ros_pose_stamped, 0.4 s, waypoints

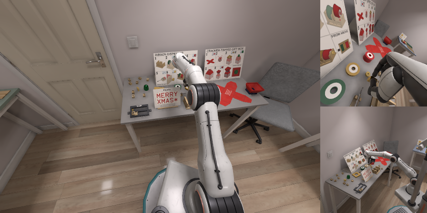R 798 178 97, 0 0 -100, 47 -88 0, 0, tips 24 50 155, 26 79 157, 9 62 92, -14 58 82, -31 58 74. Base. Camera 15 182 721, 60 21 -77, 33 -95 0
pose: {position: {x: 0.7983, y: 0.1779, z: 0.0970}, orientation: {x: 0.970, y: 0.241, z: 0.002, w: 0.002}}
gripper: {position: 0.0000}
thumb: {thumb_x: 0.0240, thumb_y: 0.0500, thumb_z: 0.1549}
index: {index_x: 0.0259, index_y: 0.0792, index_z: 0.1568}
middle: {middle_x: 0.0091, middle_y: 0.0623, middle_z: 0.0919}
ring: {ring_x: -0.0143, ring_y: 0.0581, ring_z: 0.0817}
little: {little_x: -0.0306, little_y: 0.0581, little_z: 0.0738}
base: {forward: 0.0000, left: 0.0000, turn_left: 0.000}

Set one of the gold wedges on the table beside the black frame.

pose: {position: {x: 0.7693, y: 0.2733, z: 0.1252}, orientation: {x: 0.929, y: 0.371, z: 0.004, w: -0.002}}
gripper: {position: 0.0006}
thumb: {thumb_x: 0.0250, thumb_y: 0.0585, thumb_z: 0.1511}
index: {index_x: 0.0271, index_y: 0.0719, index_z: 0.1531}
middle: {middle_x: 0.0090, middle_y: 0.0637, middle_z: 0.0894}
ring: {ring_x: -0.0146, ring_y: 0.0607, ring_z: 0.0799}
little: {little_x: -0.0302, little_y: 0.0584, little_z: 0.0731}
